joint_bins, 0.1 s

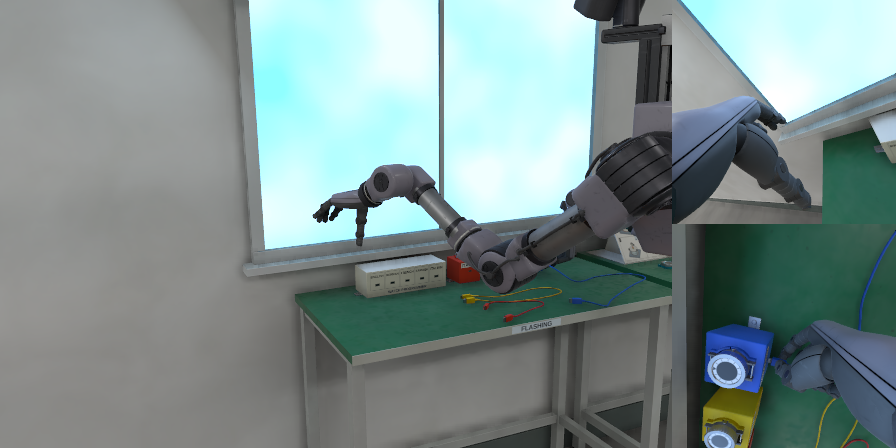R joints 16 41 92 54 -85 141, 558 -464 51, 69 55 -47, -32 -35 -88, 0, tips 24 57 117, 23 72 125, 5 36 72, -11 33 67, -26 31 62. L joints 47 -13 78 -14 -65 3, 749 172 234, 40 0 -91, -91 0 -40, 96, tips 15 12 123, 26 -105 124, 5 -106 125, -16 -106 122, -40 -102 103. Torso joints 355. Base. Camera -297 1179 555, 71 -67 -21, -69 -72 -4

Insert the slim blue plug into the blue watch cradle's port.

129 128 127 128 128 128 0 128 128 128 128 128 128 128 128 128 128 128 128 128 128 128 128 128 128 128 128 128 255 128 128 128 128 128 128 128 128 128 128 128 128 128 128 128 128 128 128 128
